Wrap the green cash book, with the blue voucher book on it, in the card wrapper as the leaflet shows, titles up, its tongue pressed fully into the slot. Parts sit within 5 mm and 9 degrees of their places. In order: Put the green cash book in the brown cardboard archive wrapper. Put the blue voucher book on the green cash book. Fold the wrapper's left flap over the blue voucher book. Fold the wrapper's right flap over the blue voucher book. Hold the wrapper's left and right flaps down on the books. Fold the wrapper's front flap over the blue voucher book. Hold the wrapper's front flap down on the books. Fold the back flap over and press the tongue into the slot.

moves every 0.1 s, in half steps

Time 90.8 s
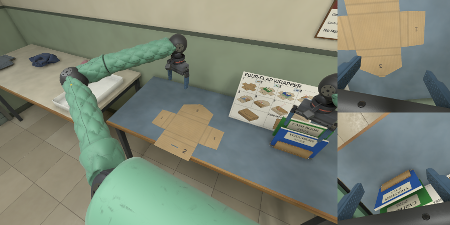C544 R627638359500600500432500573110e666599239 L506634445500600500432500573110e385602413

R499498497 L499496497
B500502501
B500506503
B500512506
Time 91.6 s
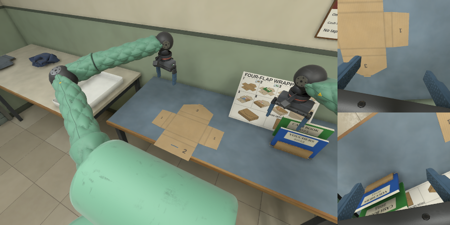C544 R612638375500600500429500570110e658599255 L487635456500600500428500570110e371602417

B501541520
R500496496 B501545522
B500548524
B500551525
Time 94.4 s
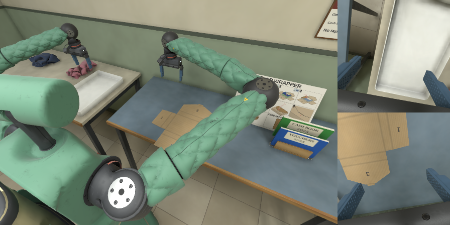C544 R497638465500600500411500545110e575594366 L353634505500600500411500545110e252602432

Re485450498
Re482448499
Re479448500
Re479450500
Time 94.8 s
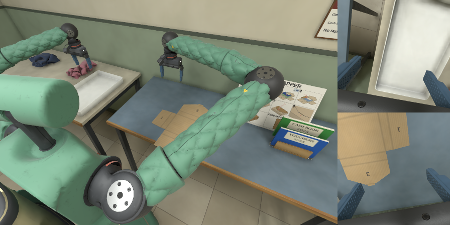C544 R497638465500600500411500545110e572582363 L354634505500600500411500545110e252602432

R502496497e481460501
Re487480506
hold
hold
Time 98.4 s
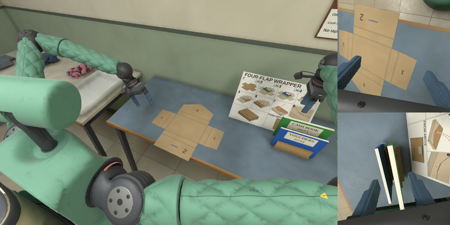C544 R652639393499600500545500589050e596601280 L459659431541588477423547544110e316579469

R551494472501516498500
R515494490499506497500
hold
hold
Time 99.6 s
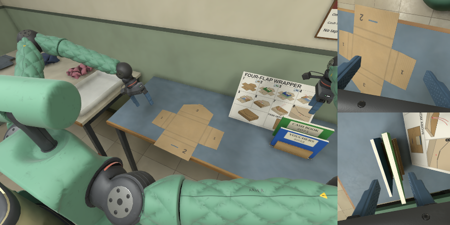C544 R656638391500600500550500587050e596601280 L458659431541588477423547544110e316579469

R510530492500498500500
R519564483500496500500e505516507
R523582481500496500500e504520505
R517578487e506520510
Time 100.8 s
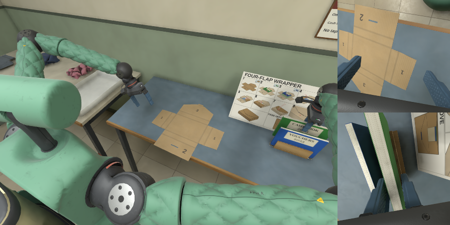C544 R661668388500600500547500588026e597609277 L458659431541588477423547544110e316579469

hold
R498496499500500500500
hold
R498488499
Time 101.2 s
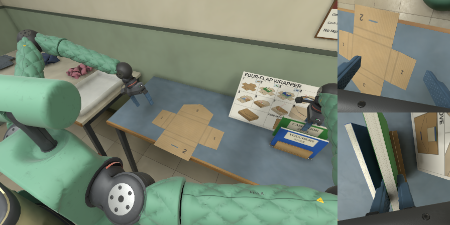C544 R661668388500600500547500588014e597609277 L458659431541588477423547544110e316579469

R497452498
R497408498
R496384500
R494384499e497462528
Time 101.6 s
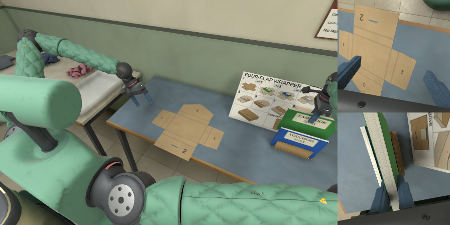C544 R661651388500600500547500588014e597606277 L458659431541588477423547544110e316579469

R487388502e495460527
R478396506e497464528
R447432511496500502500e496474519
R415464515493500505500
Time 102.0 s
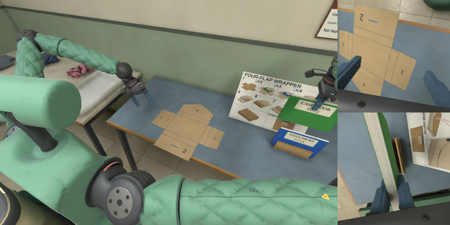C544 R653634389499600499547502588014e596599279 L458659431541588477423547544110e316579469

R399486517491500504500
R393496521491500504500
R393502521493500505500
R390504521491500507500e501492519
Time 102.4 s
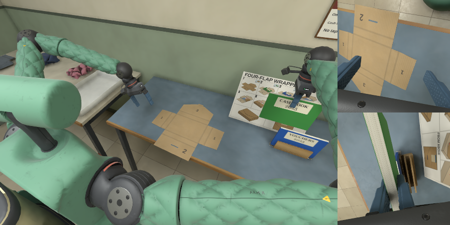C544 R631634394496600492547509588014e595599278 L458659431541588477423547544110e316579469

R396502520491502507500e500488523
R393500521493502505500e500484528
R393502521493500505500e500488528
R393502521493500505500e500486535
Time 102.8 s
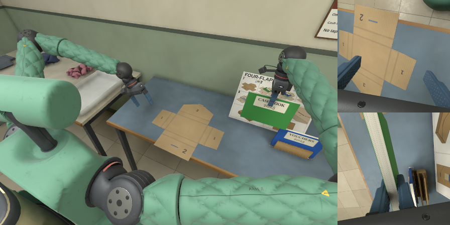C544 R608635398492599486547516587014e595597280 L458659431541588477423547544110e316579469

R393502521491500507500e499480541
R393504521491500507500
R395502522493500505500
R390502521491500504500e498480550
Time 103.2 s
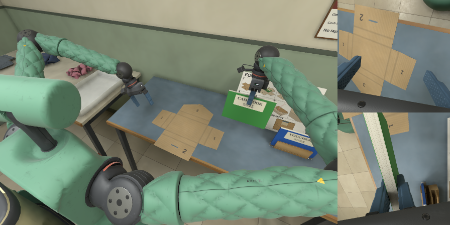C544 R586636403489597480546523586014e595594286 L458659431541588477423547544110e316578469

R393502521491500504500e496476554
R393504521491500507500e494476557
R396510523491502507500e494480561
R395516524491502507500e494482566
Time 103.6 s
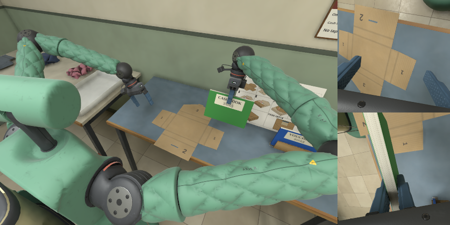C544 R564639407485595474546530584014e594589295 L458659431541588477423547544110e316578469

R399526526489500507500e492484577
R404538529486500508500e491488587
R415550531480500511500e490496596
R422558531476502514500e488504604
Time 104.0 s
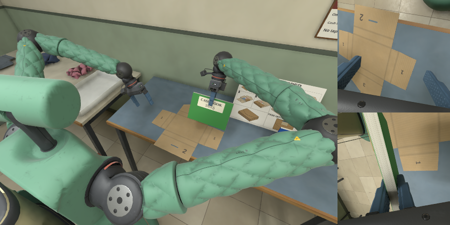C544 R545648414479590462543544579014e592586311 L458659431541588477423547544110e316578469

R431568531476502514500e487520609
R437572533476500514500e487528606
R440578532476500514500e483532608
R442574531479502513500e480534602
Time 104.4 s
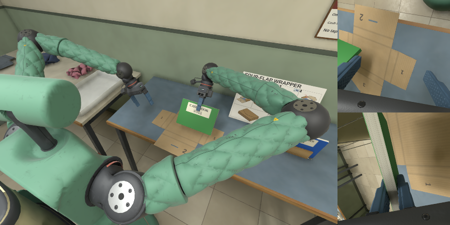C544 R531665421470579447539561569014e589590331 L458659431540588477423547544110e317578469

R444574532479502513500e477542602
R447568531479500513500e476548597
R452562527480500511500e474548591
R462548522483500509500
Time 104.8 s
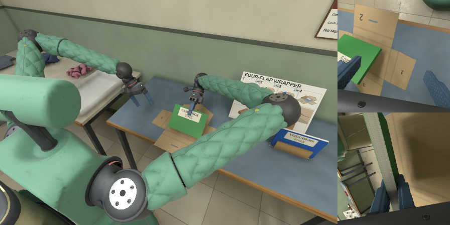C544 R521680428463567435533574558014e585599349 L458659431541588477423547544110e316578469

R477526512490502506500
hold
R498496496500500500500
hold
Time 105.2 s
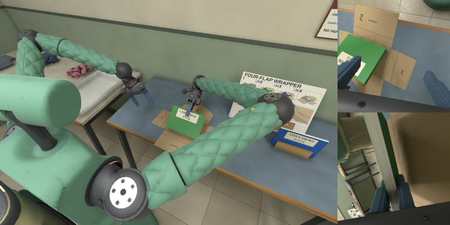C544 R519682428462565434532576556014e583602354 L458659431541588477423547544110e316578469

hold
R500496500
R503496499
hold
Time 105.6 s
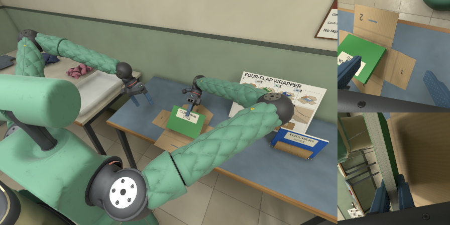C544 R519682429462565434532576556014e583602354 L458659431541588477423547544110e316578469

hold
hold
R498508496
R497518498
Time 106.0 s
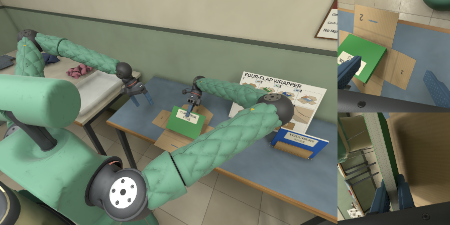C544 R519684428462565434532576556014e583602354 L458659431541588477423547544110e316578469

R497518498
R498512499500500500518
R499506497
hold
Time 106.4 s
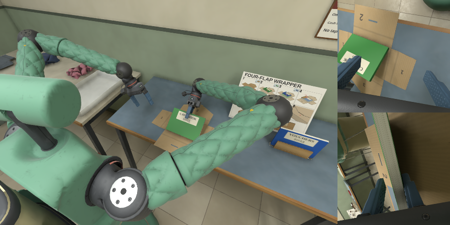C544 R519687428462565434532576556032e584604355 L458659431541588477423547544110e316578469

hold
R500498500
R505506507
R509514517
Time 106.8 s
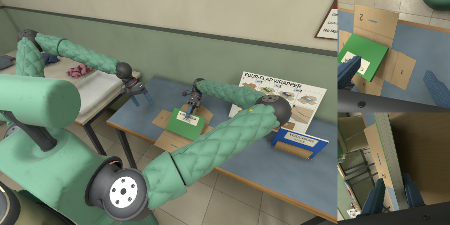C544 R520688429462564434532576556032e583605355 L458659431541588477423547544110e316578469

R512520523e485516533
R515522525
R515522525
R513522521
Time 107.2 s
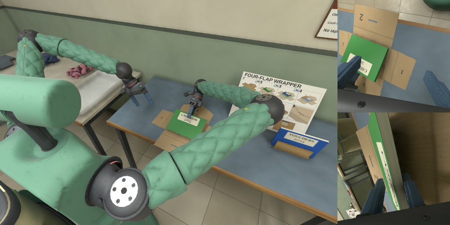C544 R523694435462564434532577556032e581608360 L458659431541588477423547544110e316578469

R511522520500500500500
R512520519
R512518519
R510518518
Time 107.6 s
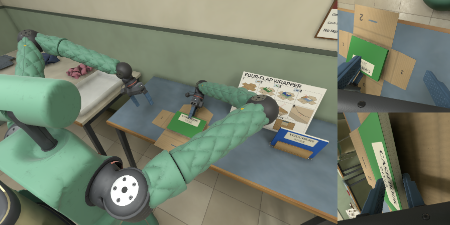C544 R525699440462564433532577555032e580612364 L458659431541588477423547544110e316578469

R508512514
R508502514
hold
hold
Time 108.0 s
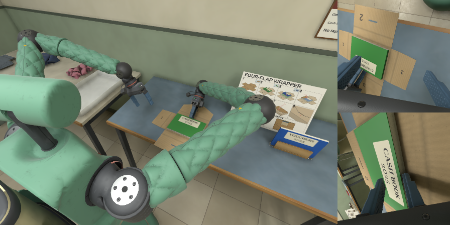C544 R527700442462564434532577556032e578613366 L458659431541588477423547544110e316578469

R499498497
hold
hold
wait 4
R504454498e494482506
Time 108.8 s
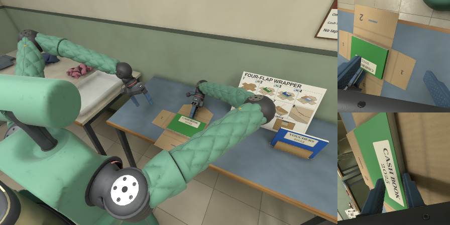C544 R527700442462564433532577555032e579613366 L458659431541588477423547544110e316578469

R513412494503500499500e500460493
R533406475509500496500e515456462
R552426451514500492500e529458431
R563440440518500490500
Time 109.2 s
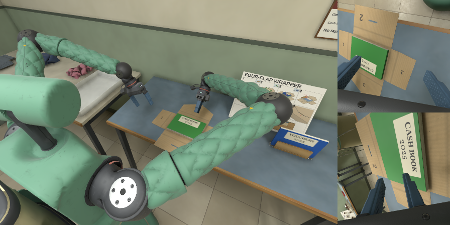C544 R535682436465571439535571561032e583602355 L458659431541588477423547544110e316578469

R567444437518500490513
R569448438518498490500
R569446438518498490500e525478410
R567446437518500490500e521480408
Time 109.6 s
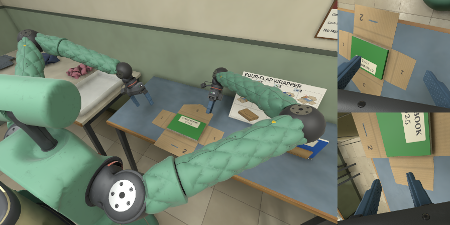C544 R551671422471581449540558571045e590596332 L458659431541588477423547544110e316578469

R565444436518500490500e520488407
R564446438518498490500e516494410
R566448439518498490500e512500412
R572450440518500490500e510506411
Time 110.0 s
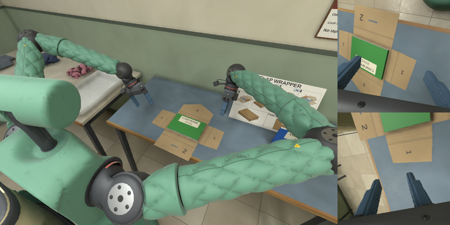C544 R565660409477589461543545578045e595594308 L458659431541588477423547544110e316578469

R575454444516500489500e508512419
R581458448516498489500e505514424
R586464453515498490500e503518432
R590472458514500492500e502520445
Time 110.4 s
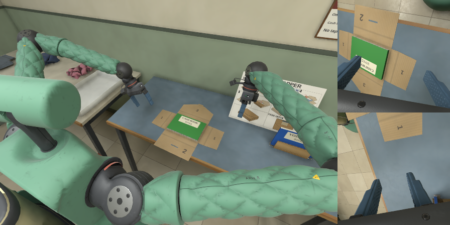C544 R584652398484595473546531583045e596597288 L458659431541588477423547544110e316579469

R596478463514500492500e501520454
R598484467512500491500e501520463
R602488469512498491500e500516472
R600490473511498493500e500516479
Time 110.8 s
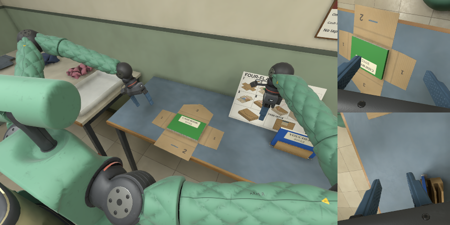C544 R607650392489598482546521586045e596602277 L458659431541588477423547544110e316578469

R601490474511500493500e500514484
R601492474512500491500e499510486
R600490475512500491500
R601488474512500491500
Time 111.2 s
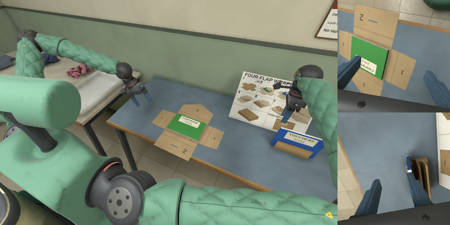C544 R629648386494599491547511587045e595606270 L458659431541588477423547544110e316579469

R601490474512498491500
R601490474512498491500
R593492476511500493500e502500508
R557492485507500495500e502492513
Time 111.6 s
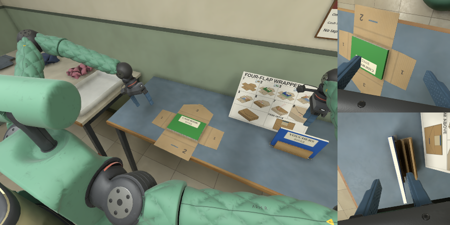C544 R651647381499600500547501588045e595608268 L458659431541588477423547544110e316579469

hold
hold
hold
hold
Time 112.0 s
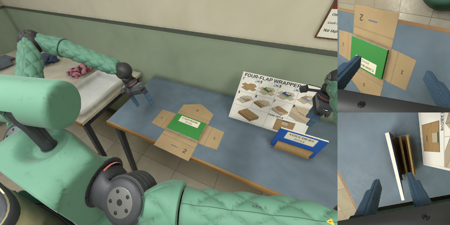C544 R651647381500600500547500588045e595608268 L458659431541588477423547544110e316579469

hold
hold
R495496501
hold
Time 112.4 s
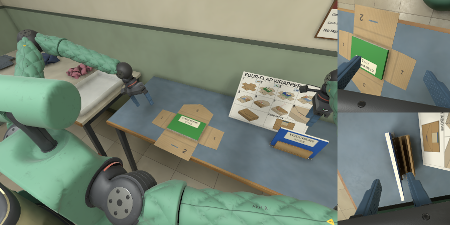C544 R651647381500600500547500588045e595608268 L458659431541588477423547544110e316579469

hold
hold
R507532492
R517568487
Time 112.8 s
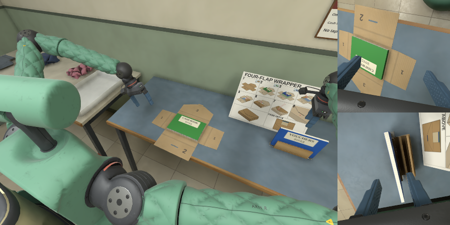C544 R652652380500600500547500588045e595608267 L458659431541588477423547544110e316579469

R520586486
R517582491
R507576495501502498500e503506511
R499564497501502498478e504504514
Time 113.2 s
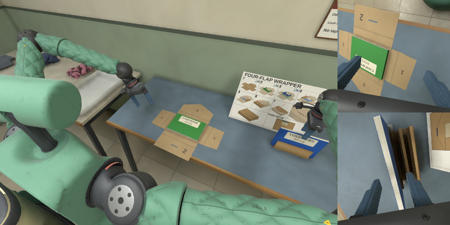C544 R656671379500600500548500588045e596613266 L458659431541588477423547544110e316579469

R497550498
R497542498
R498522499
R498504499
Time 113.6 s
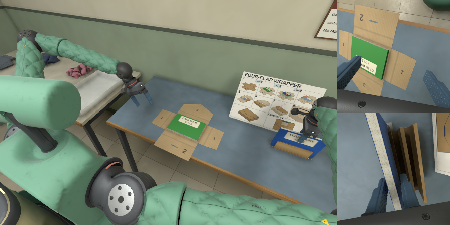C544 R656678379500600500548500588023e596615266 L458659431541588477423547544110e316579469

hold
R497494498500500500477
hold
hold
hold
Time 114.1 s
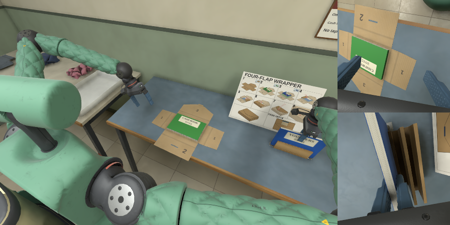C544 R656678379500600500548500588011e596615266 L458659431541588477423547544110e316579469

R497488498
R497452498
R497410498
R491390499
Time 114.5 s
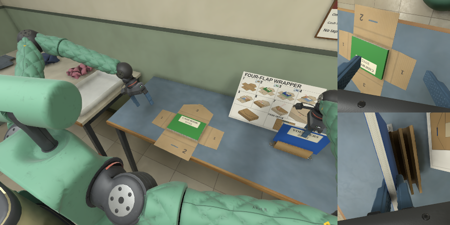C544 R656667379500600501548499588011e596614266 L458659431541588477423547544110e316579469

R482392503498500499500e501468522
R459408511495500501500e501466526
R433430519493500505500e501470526
R412460523490500506500
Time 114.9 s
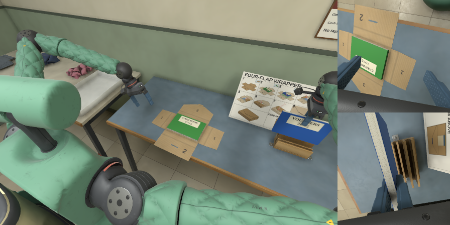C544 R645649381498600497548504588011e595608267 L458659431541588477423547544110e316579469

R401484526487500506500
R397498525489500507500
R394500526489500507500e503486530
R394500526489500507500e502476536
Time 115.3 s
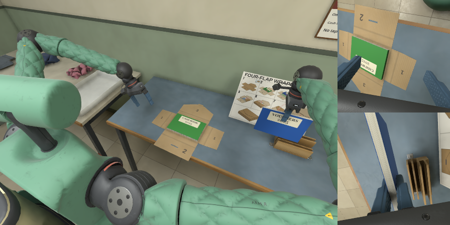C544 R624649387494599488547514587011e596606270 L458659431541588477423547544110e316579469

R394500526489500507500
R394500526489500507500
R396502527489502507500
R395502529489502507500e503474555
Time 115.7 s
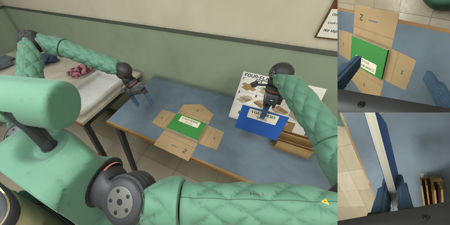C544 R602650393489597480547523585011e596603276 L458659431541588477423547544110e316579469

R396504527489500507500e502474557
R398506528489500507500e501476561
R398512531488500509500e501478570
R398518535485500510500e499478581
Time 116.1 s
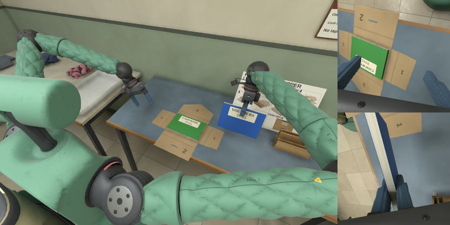C544 R581652399484594471545533583011e596598287 L458659431541588477423547544110e316578469

R401524535485502510500e498482587
R402528537482502510500e495484595
R408530539481500512500e492486604
R408538541480500511500e490494608
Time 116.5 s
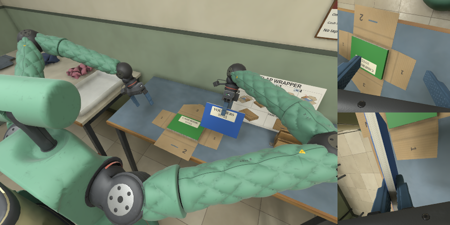C544 R561660407477588459543547577011e595594304 L458659431541588477423547544110e316578469

R411538541482502510500e487500609
R414540540481502512500e485506609
R413540542481502512500e481510612
R413540542482500510500e477518614
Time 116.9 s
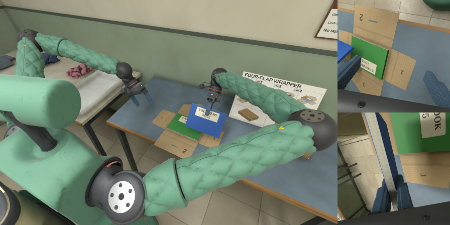C544 R542669417470579447539561569011e592594324 L458659431541588477423547544110e316578469

R416538541482500510500e475522610
R416538541481502512500e469522612
R418538540482502510500
R426532535483500509500
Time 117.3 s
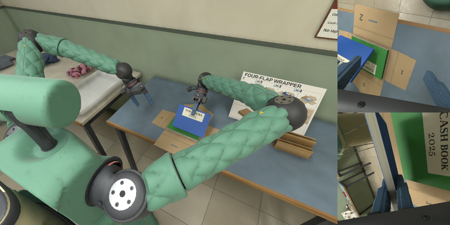C544 R525678426464568437534573559011e586598345 L458659431541588477423547544110e316578469

R441524526487500506500
R466512515493502505500
R489502503
hold
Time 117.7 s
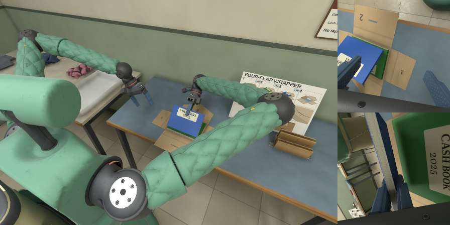C544 R519681428462564434533577556011e583601353 L458659431541588477423547544110e316578469

hold
hold
hold
hold
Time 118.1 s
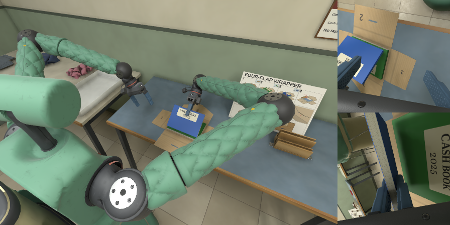C544 R519681429462564434533576556011e583601353 L458659431541588477423547544110e316578469

R501498498
hold
hold
hold
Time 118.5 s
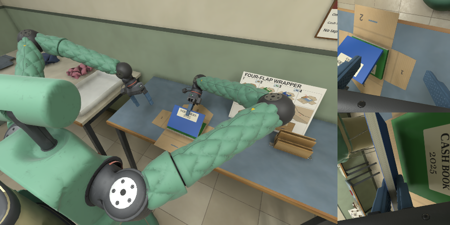C544 R519681428462564434533576556011e583601353 L458659431541588477423547544110e316578469

R496506495
R494514494e493512519
R496516495e492512521
R498512496500498500518
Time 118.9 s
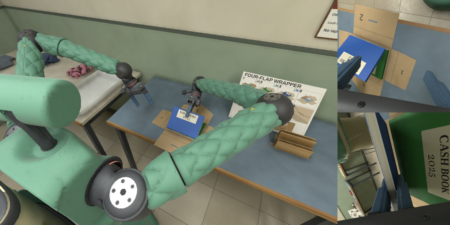C544 R518684428462564434532577556011e583602354 L458659431541588477423547544110e316578469

hold
hold
hold
R500498500
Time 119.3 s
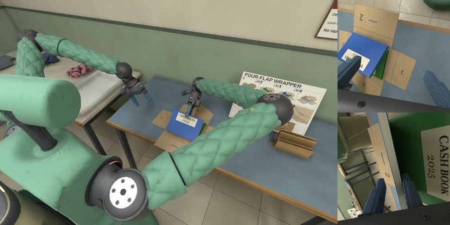C544 R518685428462564433532577556029e583603354 L458659431541588477423547544110e316578469

R505506507
R510512518
R512518523
R514520524
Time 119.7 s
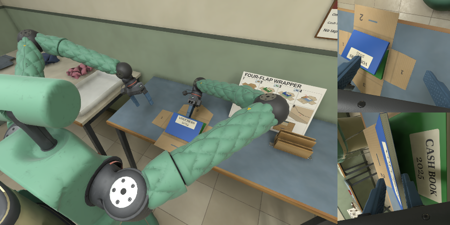C544 R521689432462564433532577556029e582605357 L458659431541588477423547544110e316578469

R515522522
R513522521
R511520520e484520535
R510518518e486514529
